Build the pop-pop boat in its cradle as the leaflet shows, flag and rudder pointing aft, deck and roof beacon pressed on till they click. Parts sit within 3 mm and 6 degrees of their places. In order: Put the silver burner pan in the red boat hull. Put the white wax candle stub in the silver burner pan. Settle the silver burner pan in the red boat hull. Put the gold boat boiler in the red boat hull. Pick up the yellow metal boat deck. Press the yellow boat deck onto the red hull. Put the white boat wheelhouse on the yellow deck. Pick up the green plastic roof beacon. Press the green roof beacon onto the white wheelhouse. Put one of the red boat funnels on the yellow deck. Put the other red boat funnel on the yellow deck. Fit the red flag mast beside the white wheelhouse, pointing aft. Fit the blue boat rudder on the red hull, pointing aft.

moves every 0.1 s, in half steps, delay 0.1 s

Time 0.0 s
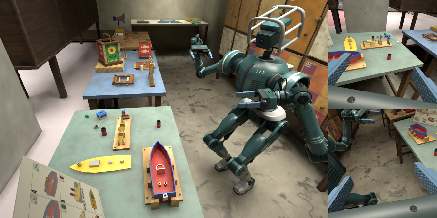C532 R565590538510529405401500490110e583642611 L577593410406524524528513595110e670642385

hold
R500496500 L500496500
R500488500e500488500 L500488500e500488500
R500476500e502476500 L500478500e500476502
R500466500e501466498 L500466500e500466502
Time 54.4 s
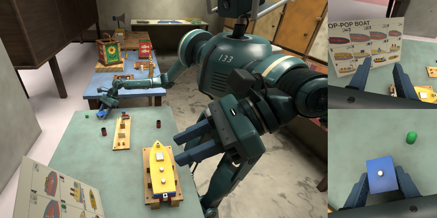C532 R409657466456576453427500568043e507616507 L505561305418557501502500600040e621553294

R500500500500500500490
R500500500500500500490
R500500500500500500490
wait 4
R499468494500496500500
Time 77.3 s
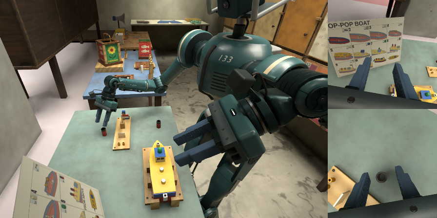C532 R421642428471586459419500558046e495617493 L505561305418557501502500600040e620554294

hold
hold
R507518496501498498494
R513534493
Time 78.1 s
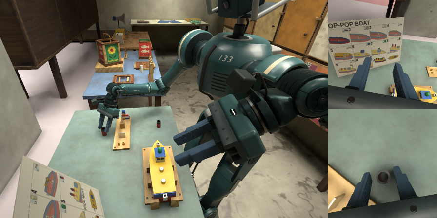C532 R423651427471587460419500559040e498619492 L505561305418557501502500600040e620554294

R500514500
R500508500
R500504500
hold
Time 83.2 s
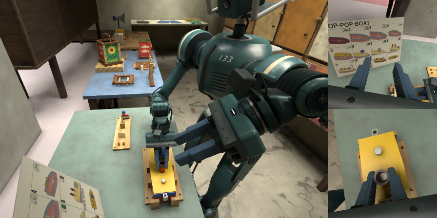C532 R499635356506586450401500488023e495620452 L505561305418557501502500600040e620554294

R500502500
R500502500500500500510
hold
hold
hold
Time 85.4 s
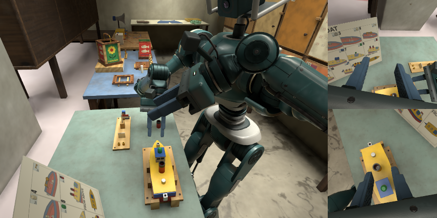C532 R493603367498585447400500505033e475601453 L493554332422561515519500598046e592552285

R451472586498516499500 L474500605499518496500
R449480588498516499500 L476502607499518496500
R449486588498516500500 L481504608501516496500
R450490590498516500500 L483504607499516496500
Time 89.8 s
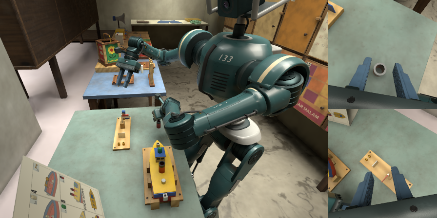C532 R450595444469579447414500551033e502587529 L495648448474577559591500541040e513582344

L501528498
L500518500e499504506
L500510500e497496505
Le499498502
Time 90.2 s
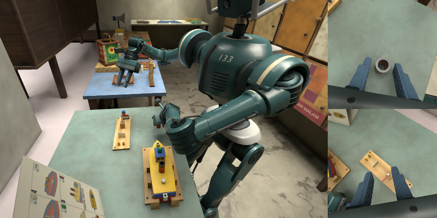C532 R450595444469579447414500551033e502587529 L495654447474577559591500541040e514585345

hold
L500500500500500498460
hold
hold
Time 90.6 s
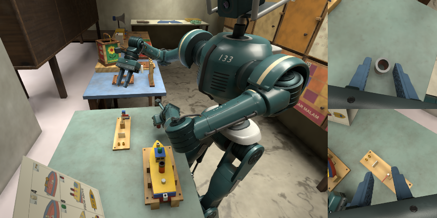C532 R450595444469579447414500551033e502587529 L495654447474577559591500541037e514585345

hold
hold
hold
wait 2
L490470492493496498500
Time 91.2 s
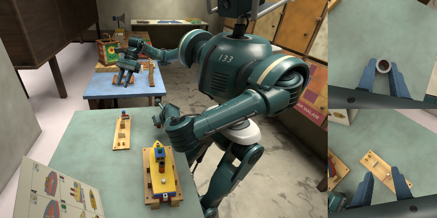C532 R450595444469579447414500551033e502587529 L495654447474577558591500541023e514585345

L477438483488490493500
L467420473485490487500
L457414467487494487500
L449414461496504491500
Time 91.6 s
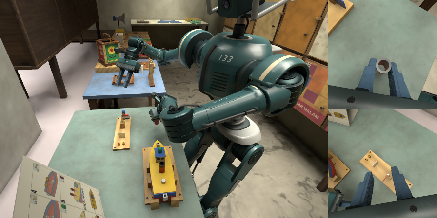C532 R450595444469579447414500551033e502587529 L491643444475582551589499546023e510573345

L444422454505512497500
L438434449519516502500
L439450445528518506500
L446464439533514509500
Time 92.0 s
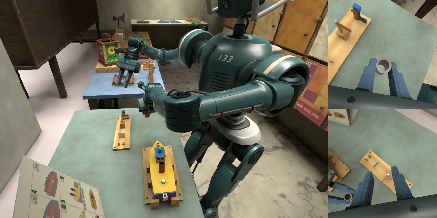C532 R450595444469579447414500551033e502587529 L479626434482581555592494539023e511561335

L456474437535508510500
L463484431536502512500
L470490425534494512500
L481494420530484513500
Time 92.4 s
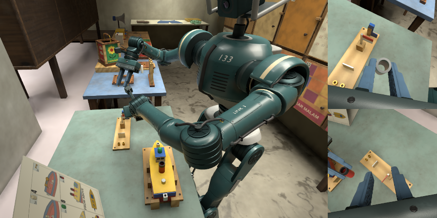C532 R450595444469579447414500551033e502587529 L468620420481563576595491531023e522573318

L490496418526478514500
L501496419520474514500
L507496420515470513500
L514498421511468512500
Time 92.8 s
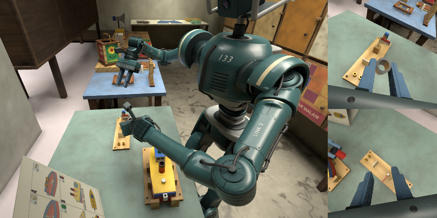C532 R450595444469579447414500551033e502587529 L466619402463544582589493544023e539583305

L521500423506466509500
L522498439501474506500
L521494458500482502500
R500500500 L519498467500484500500
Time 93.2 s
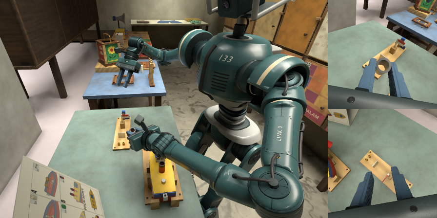C532 R450595444469579447414500551033e502587529 L469618386441537572577497564023e553578295

L516500463499484502500
L517498461496484501500
L532498443494476499500
L549498422491468496500
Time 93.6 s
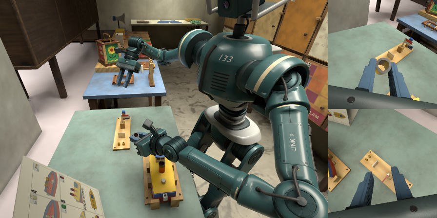C532 R450595444469579447414500551033e502587529 L473617378433537564569498573023e566587293

L561502413487466491500
L564504415484470485500
L562510423483476479500
L560520434483480473500e548444484
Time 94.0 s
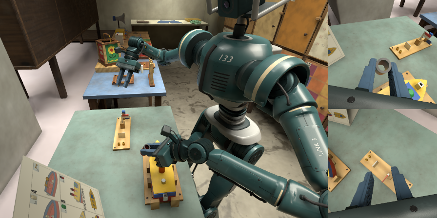C532 R450595444469579447414500551033e502587529 L486617360423547543550502587023e588587291

L554534450484486469500
L541544463488492466500
L528548479492496467500
L516542488493498473500
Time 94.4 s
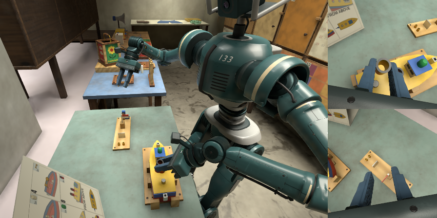C532 R450595444469579447414500551033e502587529 L497624348432567528540502592023e595578289

L507526496496500484500
hold
hold
hold
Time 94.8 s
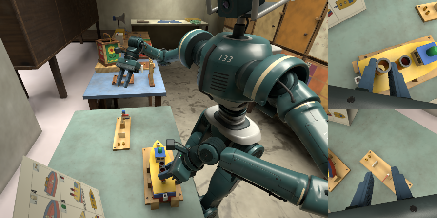C532 R450595444469579447414500551033e502587529 L500630347441577525540500592023e593579289

L503508497
L507514496
L506510499
hold
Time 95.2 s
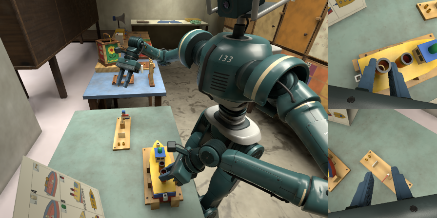C532 R450595444469579447414500551033e502587529 L501632346441576525540500592023e594579289

hold
L500502500
L500506500
L500508500
L500510500
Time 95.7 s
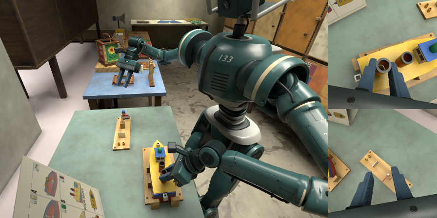C532 R450595444469579447414500551033e502587529 L501633346441576526540500592023e594579289

L500518500
L500522502
L500514502
hold
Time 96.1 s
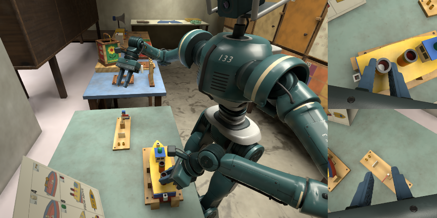C532 R450595444469579447414500551033e502587529 L501636346441576526540500592023e594581290

hold
L500502500
L500502500500500500510
L500502500500500500509
hold
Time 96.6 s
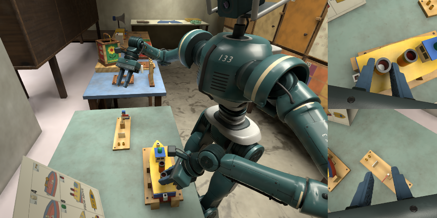C532 R450595444469579447414500551033e502587529 L501636346440576526540500592032e594581290

hold
L500496500
L500482500
L500468500
L500462500
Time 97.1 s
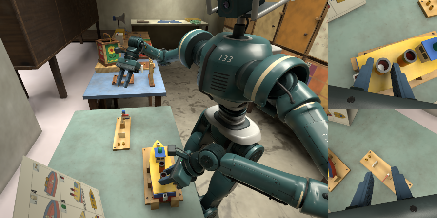C532 R450595444469579447414500551033e502587529 L501635346441576526540500592032e594581289

L500466500
L500480500
hold
hold
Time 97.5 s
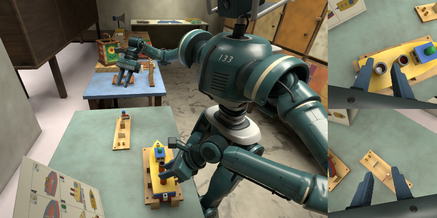C532 R450595444469579447414500551033e502587529 L501628346441576525540500592032e594578289

L498500500
L496498501500498500496
L482496502499490496500
L466492506498482492500
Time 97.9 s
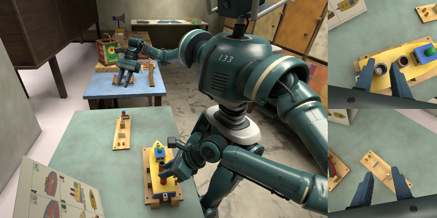C532 R450595444469579447414500551033e502587529 L500628346441577524538500592028e593578289

L454490507498474490500
L449492508497468488500e414540517
L442496508497468488500
L443500510499470488500
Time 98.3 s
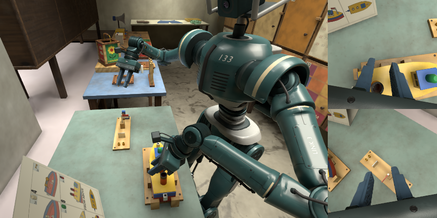C532 R450595444469579447414500551033e502587529 L489626348443582511519500598028e579587291

L443500512499468488500
L445500509499468488500
L445502511501468487500
L445504511501468487500
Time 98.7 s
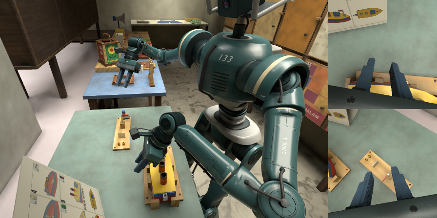C532 R450595444469579447414500551033e502587529 L477626350450587498495499600028e559593299

L445508511501470487500
L449512510503470489500
L459512508502474491500
L471512507502480493500
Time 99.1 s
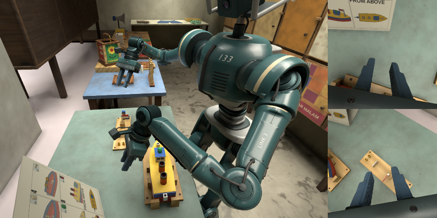C532 R450595444469579447414500551033e502587529 L465629353461591489471499596028e543595309

L484506504501490496500
L494502501
L500500500500500500500
hold
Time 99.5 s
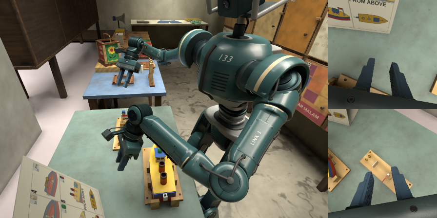C532 R450595444469579447414500551033e502587529 L462630353464592487465500594028e538595314

hold
hold
L500502500
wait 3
B499500497
B497499487
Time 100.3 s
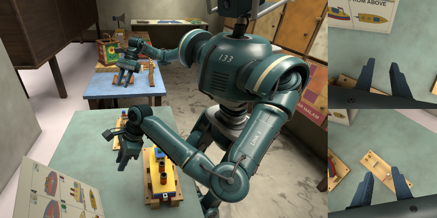C532 R450595444469579447414500551033e502587529 L462630353464592487465500594028e538595313

L500500500 B494497473
B492496460
B489496449
B487496439
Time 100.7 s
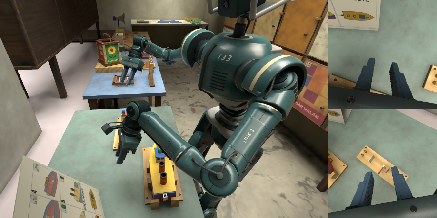C532 R453595455465579450418500557033e512587536 L459630363463592490472500596028e532595318

B486495432
B485494429
B485494428
B485495429
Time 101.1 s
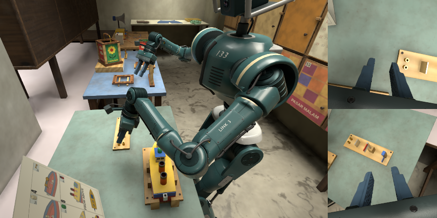C532 R468595482455579458431500573033e542587550 L455630392462592497492500600028e517595332

B486496434
B488496442
B490496451
B493497463
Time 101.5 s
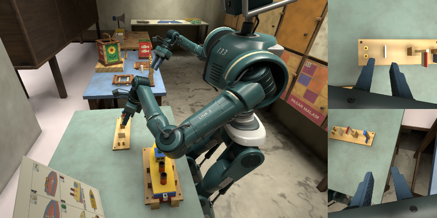C532 R488595506448579468448500585033e574587557 L457630420462592505512500599028e505595350

B495498476
B498499490
hold
hold
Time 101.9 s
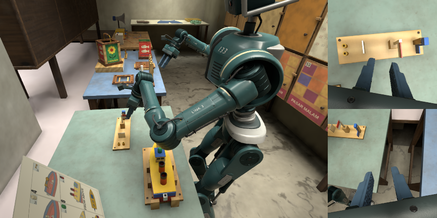C532 R497595515445579472455500589033e587587559 L459630431462592508520500598028e502595357

hold
hold
L492500510499492496500
L482502521499484494500
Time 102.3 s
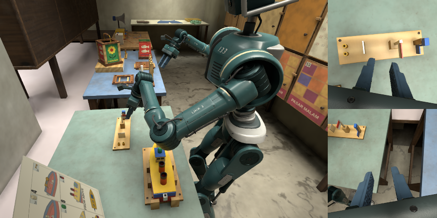C532 R496595515445579472454500589033e586587559 L459630431462592508520500598028e502595357

L474502529500478492500
L471500532500474490500
L471500534500474490500
L473502533500476490500e485478557
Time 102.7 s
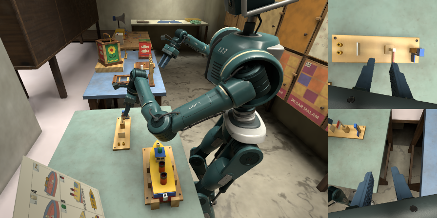C532 R496595515445579472454500589033e586587559 L454630437468595502505500600028e499594368

L476500526500478492500e486474545
L482500521501484496500e490476533
L491500513501492498500
hold
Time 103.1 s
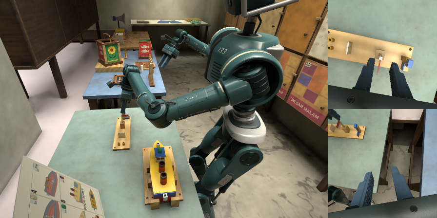C532 R496595515445579472454500589033e586587559 L448631443474596497488500599028e496589378

L500500500
hold
hold
hold
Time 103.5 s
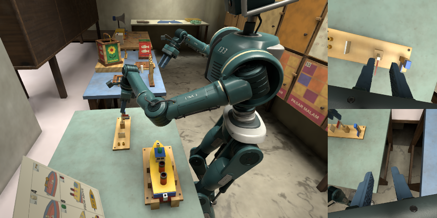C532 R496595515445579472454500589033e586587559 L448631443474597497487500599028e496588379

L501518494500500500494
L499536488
L500542490
L499536494
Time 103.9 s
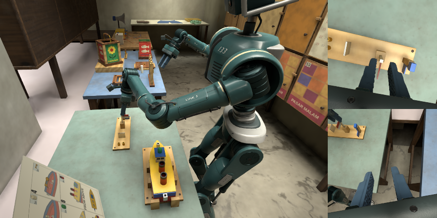C532 R496595515445579472454500589033e586587559 L448636442474597497487500599022e497590378

L500530498498500500500
L500526500
L500518500
L500508500
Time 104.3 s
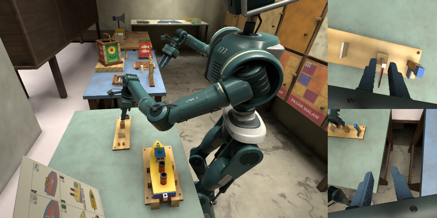C532 R496595515445579472454500589033e586587559 L448642441474597496487501599022e498593378

L500502500
L500502500500500500478
hold
hold
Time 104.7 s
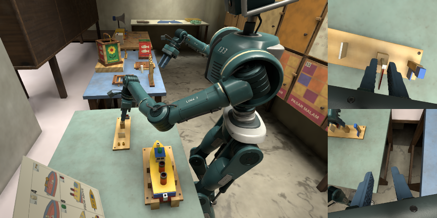C532 R496595515445579472454500589033e586587559 L448643441474597496487500599015e498593378

hold
hold
hold
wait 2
L500476500
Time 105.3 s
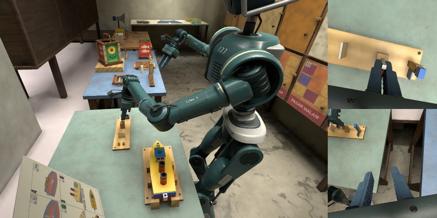C532 R496595515445579472454500589033e586587559 L448643441474597496487500599005e498593378

L502454500
L503446497500504500500
L509448494500512500500
L518448488500522498500
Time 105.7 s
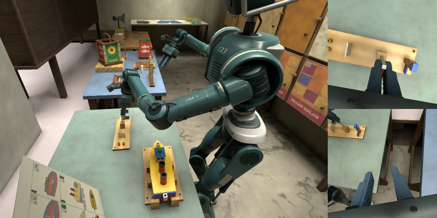C532 R496595515445579472454500589033e586587559 L448634441474596497490501599005e497590377

L527450483500532500500
L537458475500536500500
L545468466500536498500
L550476461500536498500
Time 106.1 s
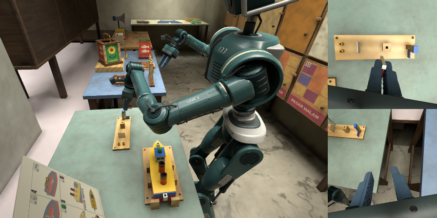C532 R496595515445579472454500589033e586587559 L455623436474596503514500599005e496587368

L552482459500538500500
L551488457500538498500
L551492457500536498500
L551492455500536498500
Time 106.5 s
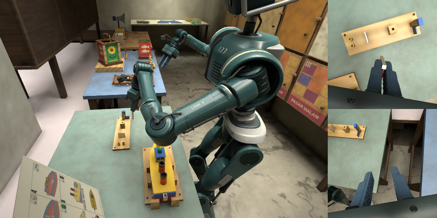C532 R496595515445579472454500589033e586587559 L467619427476596511541500591005e499587353

L550494453500538498500
L550496453500538500500
L550496453500536500500
L548498451500536498500
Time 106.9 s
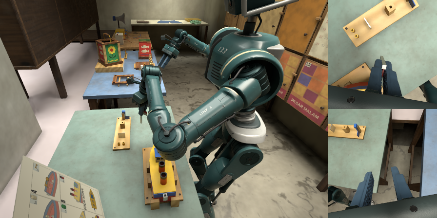C532 R496595515445579472454500589033e586587559 L478618416480596517566500576005e504586339

L547498449500538498500
L546498450500538500500
L545500448500536500500
L544500444500536498500
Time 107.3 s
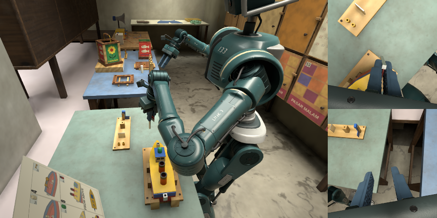C532 R496595515445579472454500589033e586587559 L488617405485596522584500554005e514583324

L540502443500536498500
L533506443500538500500
L526508444500538500500
L517508451498532500500
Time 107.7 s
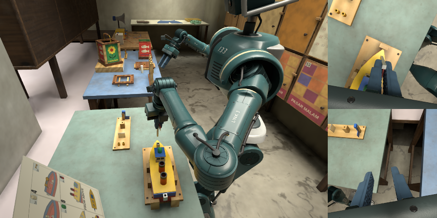C532 R496595515445579472454500589033e586587559 L496618393493596526596500528005e526576311

L511508460498524500500
L505506478500514500500
hold
hold
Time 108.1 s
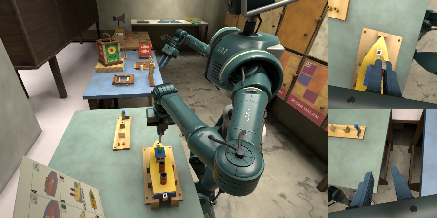C532 R496595515445579472454500589033e586587559 L498619386496596526599500513005e535571305

hold
hold
L493502506
L486506512
L490510509
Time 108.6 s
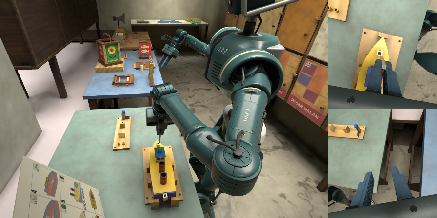C532 R496595515445579472454500589033e586587559 L497620387496596526599500513005e534572305

L495510503
hold
L500502502
hold
